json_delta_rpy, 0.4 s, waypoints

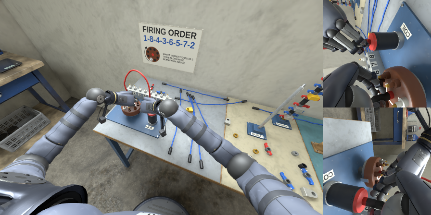R 545 183 139, 70 6 -72, -12 99 -3, 20, tips 15 29 124, 25 65 126, 6 65 125, -10 41 63, -21 39 58. L 571 317 129, 66 24 -71, -24 97 10, 12, tips 13 -30 124, 26 -53 124, 5 -61 126, -10 -43 56, -22 -42 51. Base. Camera 127 19 637, 65 16 -74, 24 -97 0

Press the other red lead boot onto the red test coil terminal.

{"right": {"position": {"x": -17.8, "y": -13.2, "z": 23.8}, "grip": 0.28, "thumb": {"thumb_x": 0.3, "thumb_y": -3.5, "thumb_z": 0.0}, "index": {"index_x": -1.0, "index_y": 2.6, "index_z": -0.3}, "middle": {"middle_x": -0.1, "middle_y": 3.0, "middle_z": 0.1}, "ring": {"ring_x": 0.2, "ring_y": -0.2, "ring_z": 2.9}, "little": {"little_x": 0.2, "little_y": -0.2, "little_z": 2.8}}, "left": {"position": {"x": -17.4, "y": -10.3, "z": 28.3}, "grip": 0.28, "thumb": {"thumb_x": 1.3, "thumb_y": 4.3, "thumb_z": -0.4}, "index": {"index_x": -1.0, "index_y": -13.1, "index_z": 0.8}, "middle": {"middle_x": 0.5, "middle_y": -7.5, "middle_z": -0.5}, "ring": {"ring_x": 0.0, "ring_y": 2.5, "ring_z": 6.6}, "little": {"little_x": 0.4, "little_y": 2.1, "little_z": 5.9}}, "base": {"forward": -0.1, "left": 0.0, "turn_left": 0.0}}
